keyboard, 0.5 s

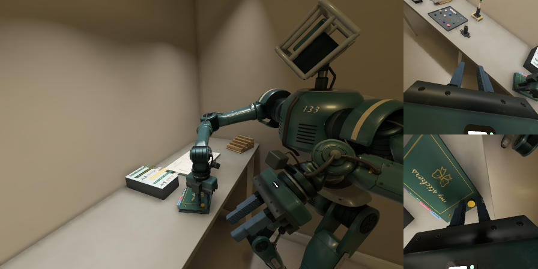R -19 477 589, 0 100 0, 85 0 -52, 25. L 53 278 278, -80 60 -7, -9 -1 100, 30. Base. Camera 510, -2 31 95, 100 5 0

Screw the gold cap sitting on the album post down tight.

R> f1 e14 x23
